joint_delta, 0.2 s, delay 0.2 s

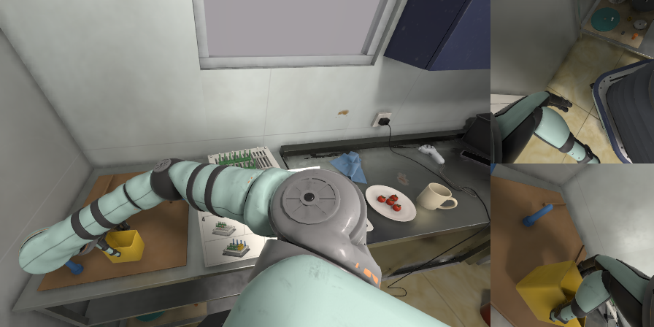R joints 73 20 -84 65 96 -128 153, 507 -130 928, -26 -22 -94, 63 -78 0, 53, tips 13 2 105, 18 67 106, 3 68 105. L joints -10 12 -7 45 43 -44 20, 87 276 537, -56 -40 -72, -67 -29 68, 81, tips 13 10 103, 18 -89 104, 3 -90 105. Torso joints 359. Base. Head -59 40. Camera 51 -71 1498, 38 -65 -66, -86 -52 3

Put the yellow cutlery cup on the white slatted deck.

R544682496711610433561485t500507500i500493500m500498499 Lt500500500 B500500500 E501500
